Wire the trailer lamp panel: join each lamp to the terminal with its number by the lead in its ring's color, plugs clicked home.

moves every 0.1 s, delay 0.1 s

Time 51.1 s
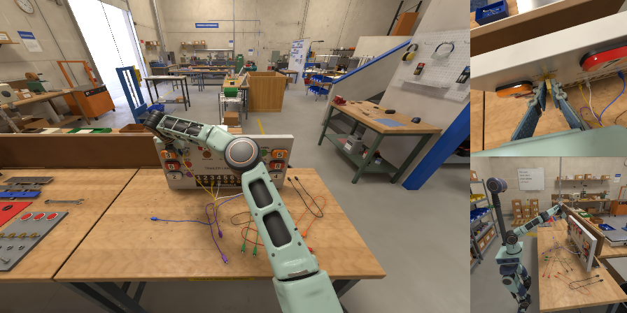C534 R431608424501582557600500499013e505558338 E500534

R501501513
R501501514
hold
R501501514
hold
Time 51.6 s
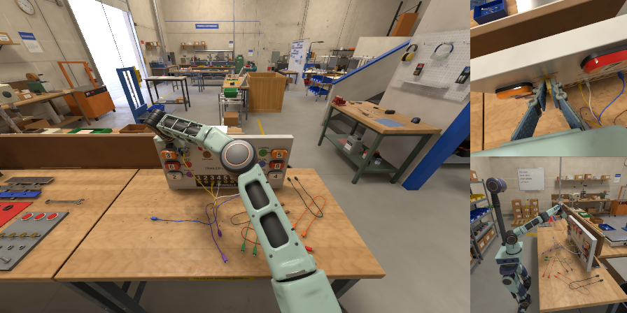C534 R430608426501583556600499500013e502559339 E500534

hold
R501501510e504503503
R501501506
R501501503
R501501501
R501501500
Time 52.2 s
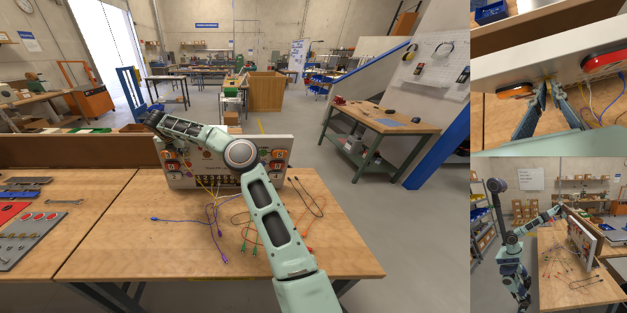C534 R431608424501582557600500499013e505559338 E500534

hold
hold
R501501501500500500521
hold
R500500500
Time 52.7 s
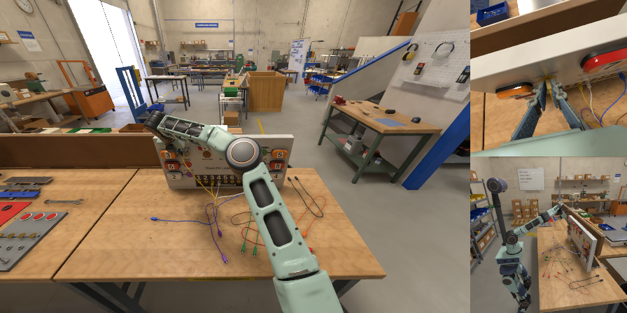C534 R431608424500581558600500500016e506558338 E500534

hold
R500498497499500500500
R501491487498498500500
R503484474497493500500
R507486460493483501500e545480501
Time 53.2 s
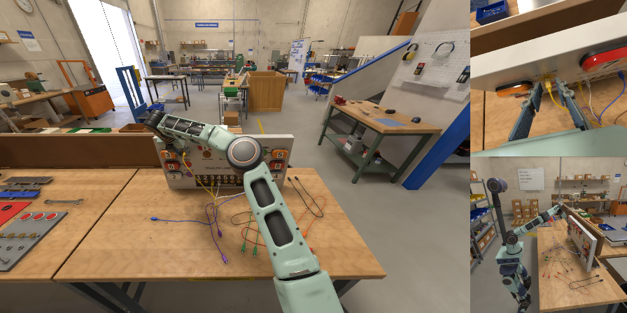C534 R431607422500582557600500501034e507557338 E500534

R512495453489473502500e559487505
R515502454486468501500e556497505
R514506454485465499500e547507506
R513507456486465497500e533514507
R514508457486465496500e522517508
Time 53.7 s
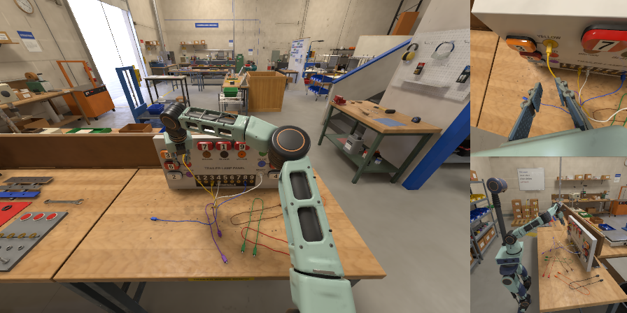C534 R437604399476591535588505547034e533552340 E500534

R514509458487466494500e513517507
R514510460488466493500e503516507
R514512462489465491500e495516507
R515514465490465490500e489514507
R515516467492465489500e485512506
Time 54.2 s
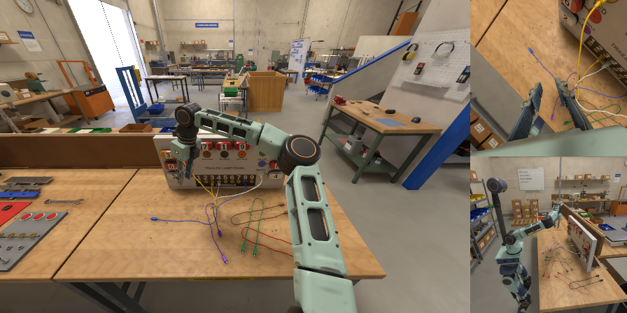C534 R446609374479598496537512592034e539561344 E500534

R515518469493465489500e483508504
R515520472494466488500e482497499
R516522475496466487500e481486495
R516523477499466487500e482484493
R516525479500465488500e483485493
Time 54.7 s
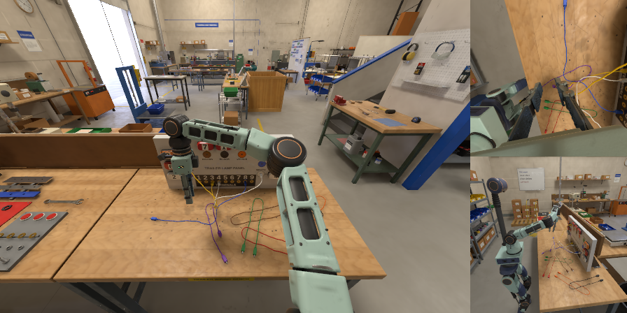C534 R455620359509598482477519595034e530558343 E500534

R515526483501466488500e484486493
R516528485502466488500e485491495
R515529486504466489500e490498498
R515530487505466490500e493502500
R515530487506466491500e494501500
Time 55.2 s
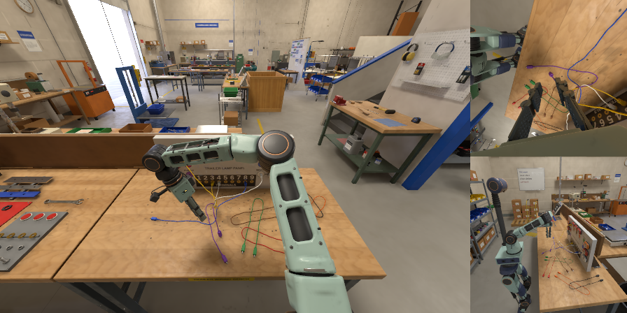C534 R463634351535594500431525568034e524555341 E500534

R515532488507465492500e494500499
R516534491508467493500e497503501
R517537494507470495500e500507503
R514534500505479497500
R511526505502490499500
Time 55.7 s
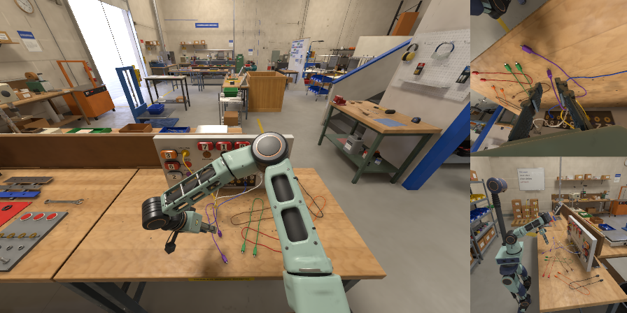C534 R471653346536585538407531519034e522556341 E500534

R506514504
R502505501500500500500
R500500500
hold
hold
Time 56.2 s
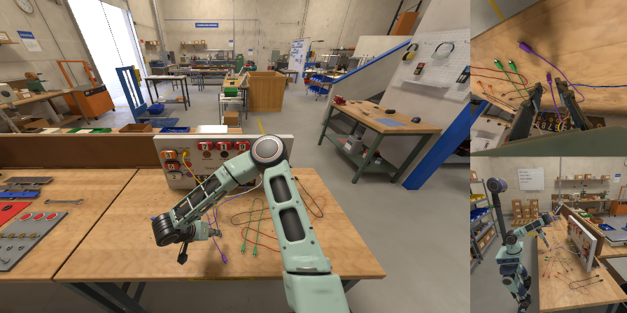C534 R474660347534584543406532512034e522559342 E500534

hold
R502506503
R504513507500500501500
R506517509e506511505
R507518509e507512506
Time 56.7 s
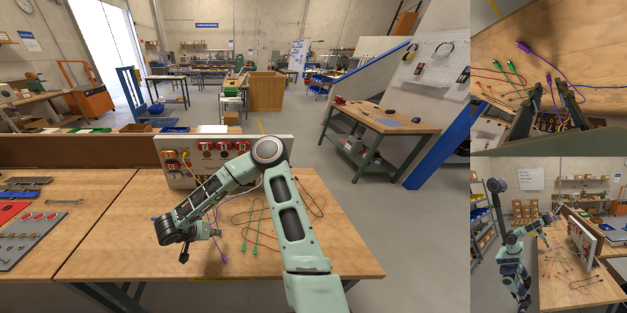C534 R475663348533584543406531512034e523560343 E500534

R506515507e504509504
R504510505e504506503
R502505502e502503501
R501502501
hold
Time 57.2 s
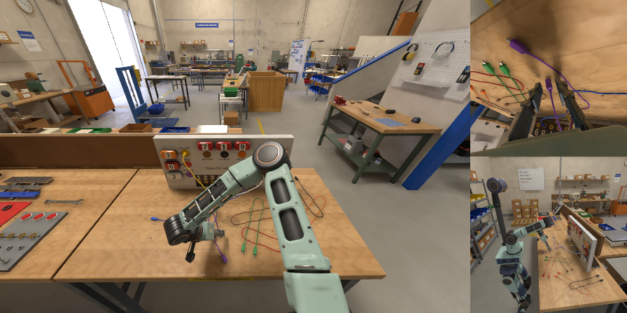C534 R478670352533584543406531512034e525564345 E500534

hold
hold
R500500500500500500466
hold
hold
hold
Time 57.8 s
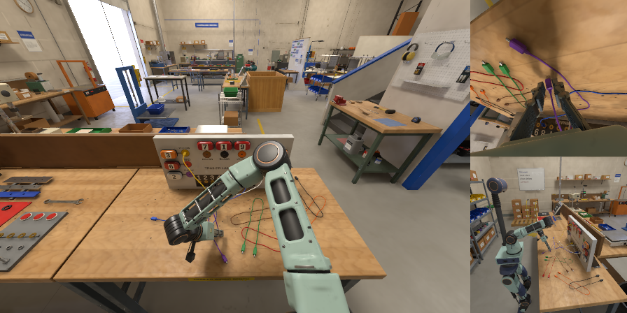C534 R478670352533584543406531512015e525564345 E500534

hold
hold
hold
hold
R497492501496507503500
R493484503492515506500
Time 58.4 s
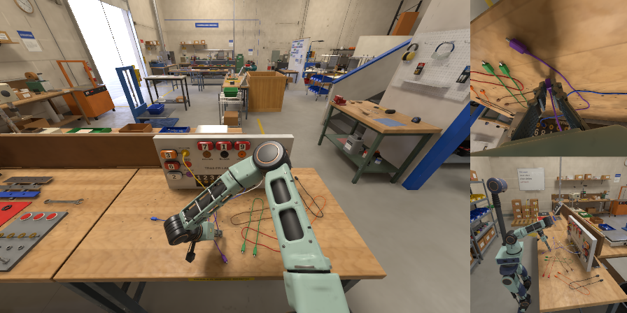C534 R478669352533584542406531513013e525564345 E500534

R490479504490523510500e522499501
R488479504489528512500
R486481505490530513500
R483484505492531513500e516504501
R482488504495532513500e514506501
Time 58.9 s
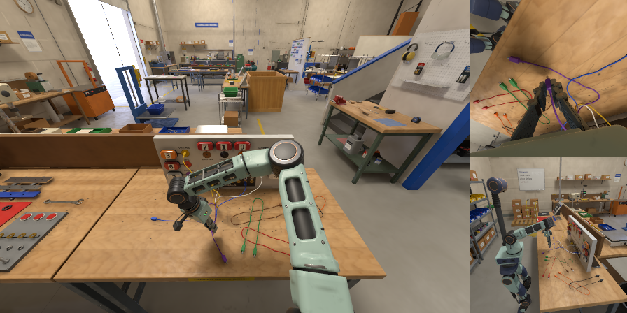C534 R471659354526596509417518552013e535563345 E500534

R482491504497532513500e514506501
R481492504498532513500
R481492505500532513500
R481493506501532513500e518498497
R482494507502532514500e519499497
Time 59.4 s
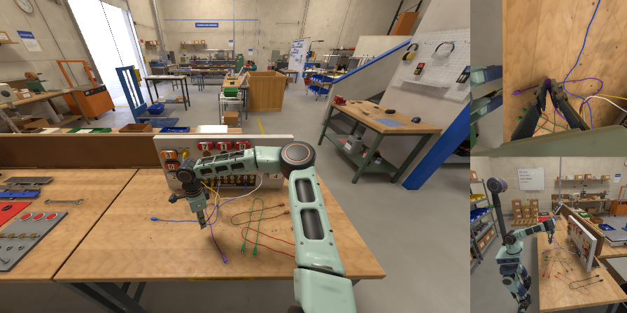C534 R461653357503600495459505591013e542565345 E500534

R483496510502532514500e517497496
R483497512501532513500e514497496
R483499514501532513500e512497496
R484501517503533513500e509494496
R485501518504533513500e505490495
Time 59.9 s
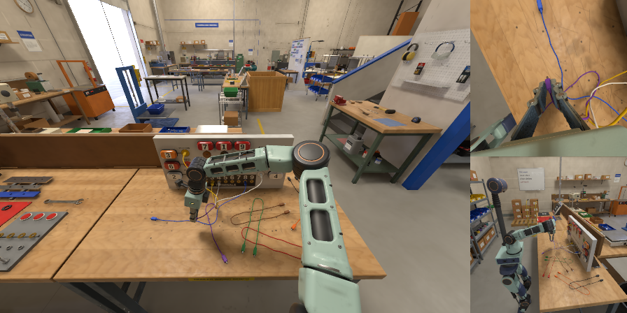C534 R451651363477597504519500598013e550563343 E500534

R486501518506532512500e499487495
R489501520507532512500
R492501522509532511500
R496503525510532510500e482488498
R499504527511532508500e480502504
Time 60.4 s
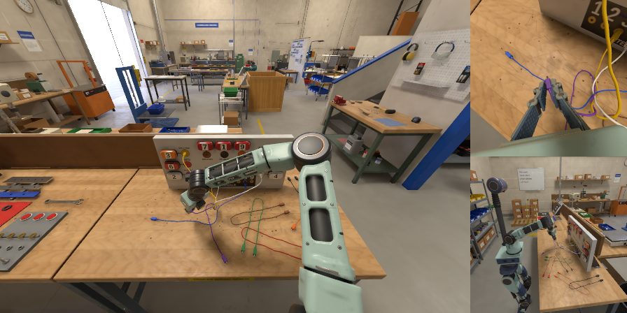C534 R445652374467588534572500569013e548556340 E500534

R502505531513532507500e475511508
R504505536514532506500e470515510
R509505545513530504500e471518510
R515506553510526502500e475521509
R516509556507520501500e483522508
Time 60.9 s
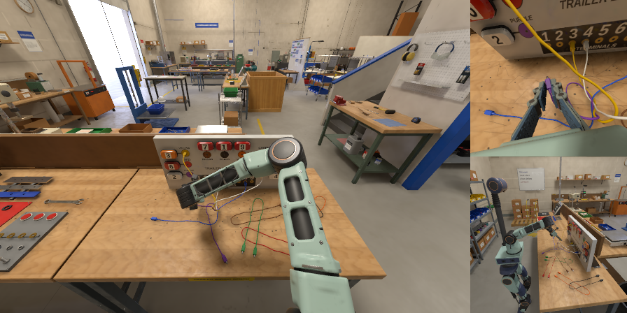C534 R448655395487574566598500519013e535561344 E500534

R515510554505513500500e489519506
R511510543503507500500e494517505
R506508529
R504505515
hold
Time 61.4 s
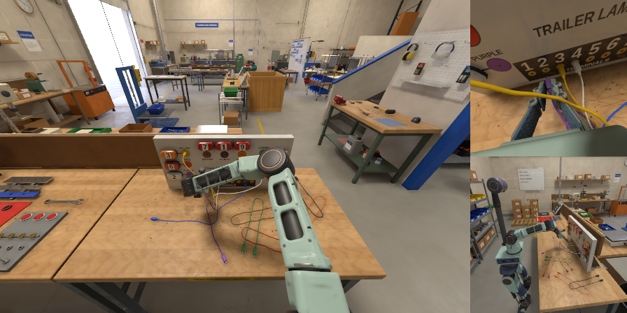C534 R453660417499570571600500501013e529571347 E500534

hold
hold
R500500500
hold
hold
hold
